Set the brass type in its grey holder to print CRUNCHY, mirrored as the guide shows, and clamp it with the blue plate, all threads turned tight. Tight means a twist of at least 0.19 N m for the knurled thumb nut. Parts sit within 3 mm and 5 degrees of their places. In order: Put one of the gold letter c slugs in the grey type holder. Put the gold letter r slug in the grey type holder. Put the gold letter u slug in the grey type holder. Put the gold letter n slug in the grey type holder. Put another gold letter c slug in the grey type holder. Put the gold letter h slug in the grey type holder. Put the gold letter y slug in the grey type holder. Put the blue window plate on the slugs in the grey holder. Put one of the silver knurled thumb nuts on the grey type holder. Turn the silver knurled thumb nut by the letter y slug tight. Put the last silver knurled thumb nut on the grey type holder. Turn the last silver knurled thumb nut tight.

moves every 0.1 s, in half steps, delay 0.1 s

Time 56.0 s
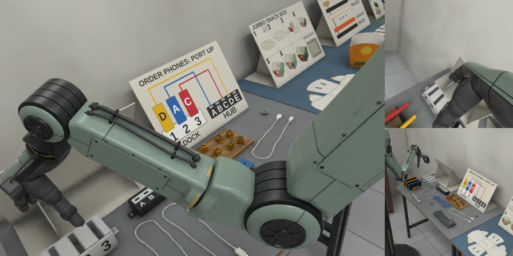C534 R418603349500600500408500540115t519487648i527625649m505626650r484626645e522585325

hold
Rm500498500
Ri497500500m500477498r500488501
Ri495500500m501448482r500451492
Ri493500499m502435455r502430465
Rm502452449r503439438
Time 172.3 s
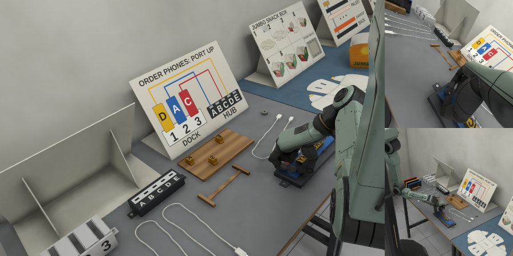C534 R552658417497600501407497537012t522533629i524576630m508553589r486549579e556599330

R502500498502534500500t502517492i503485492r500500496
R500498498502534498500t502518493i502483492m500500496r500500497
R500498498500536498500t503518493i502483492m500500496r500500497
R502500500500536500500m500500496r500500497
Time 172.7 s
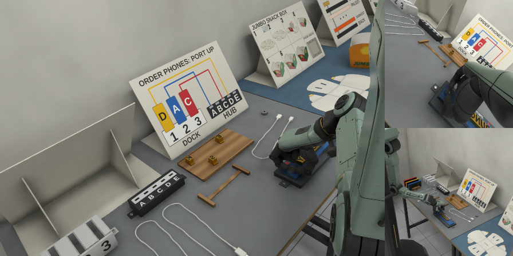C534 R552658417497600502420497559009t521536628i524575630m508553584r486549575e553600322

R502500500500534500500m500500496r500501497
R502500500500534500500
R502500500500536498500m500500496r500501497
R502500500502536498500
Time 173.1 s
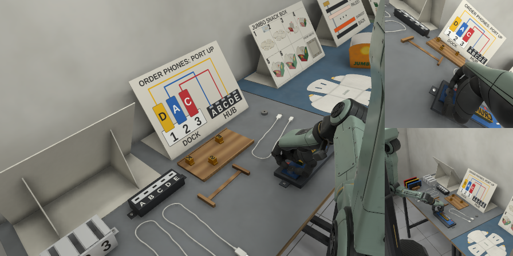C534 R552658417497600502438497578009t520536629i524575631m508553580r486550571e551599315

R500500500502534500500t505518492m500501497r500501497
R502500500500534500500
R502500500500536500500
R502502500500534500500t507518492r500501499
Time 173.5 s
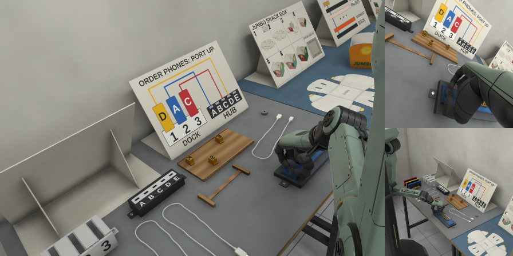C534 R553658417498600503460497592009t519536629i524575631m508554576r486551568e550598307

R500502500500520500500
hold
R498502498500502498500
hold
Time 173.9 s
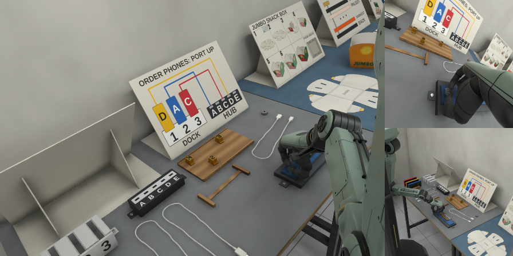C534 R553658417499600503471497596009t519536629i524575630m508554576r486552568e550597304

hold
R498500498t506514494i502488494
Rt502505498i500495498
R498498500t500499500i499500500
Ri500501500
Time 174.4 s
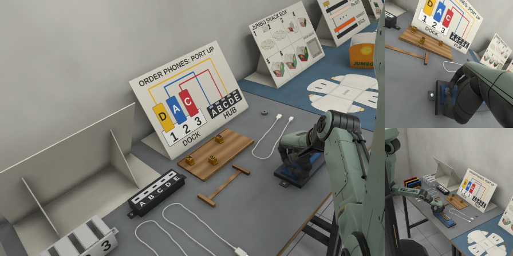C534 R553658417499600503472497596010t519536629i524575631m508554576r486552567e550597303

R498496500t500499500
R498490500t501499500i501501500
R500482500t501496501i500503500
R502478500t501493500i499507500m500499504r500499503
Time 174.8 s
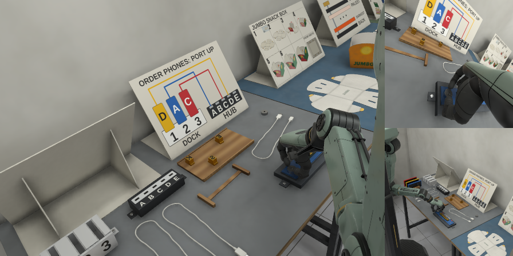C534 R553657417499600503472497596012t519534629i525576631m508554576r486552567e550597303

R501478510500502500500t502494501i498507500m500499508r500499506
R500484528500504500500t502497499m500498509r500499506
R502492557498506500500t502500499m500500507r500499507
R504498585498510500500m500500506r500499506
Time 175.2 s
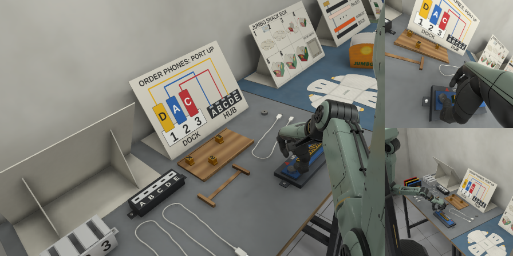C534 R553652421499600503474497597021t521528629i523584631m508552584r486550573e551597305

R503500607500514500500t501500500r500498505
R503500620500516500500
R503498622500516500500
R503496622502516500500
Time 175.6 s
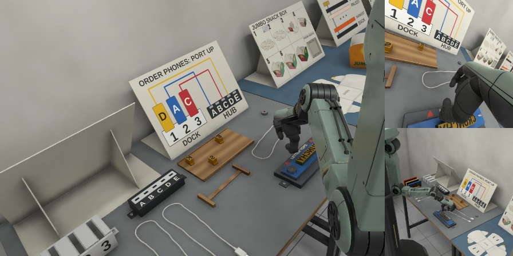C534 R553652442499600502483498598021t522528629i523584631m508552589r486548579e555600326

R505498622502516500500
R505498622502516498500
R502498624502516498500
R503498620502516500500
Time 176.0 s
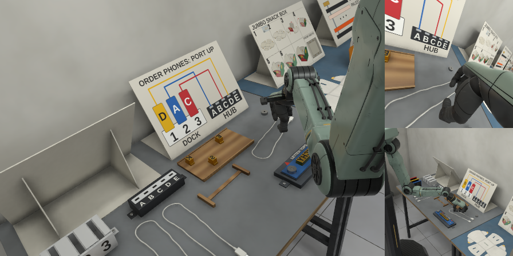C534 R554652468500600501495499600021t522528629i523584631m508552589r486548579e556596352

R502498609502514500500
R502498597502512498500
R504502585502512498500
R504510571502510498500
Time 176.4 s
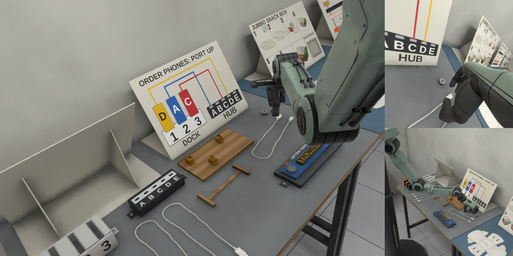C534 R554652493500600501505499600021t522528629i523584631m508552589r486548579e556586376

R502516557502508500500
R501522536
R500522516502502498500
R500514502
